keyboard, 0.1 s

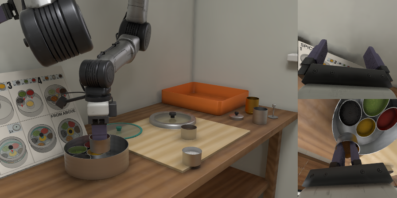R -135 313 806, 0 100 0, -13 0 99, 17. L -389 -11 932, -84 27 47, 46 -12 88, 94. Base. Camera 429, 0 25 97, 100 0 0

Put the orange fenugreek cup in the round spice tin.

R> d1 f4 s1 z2
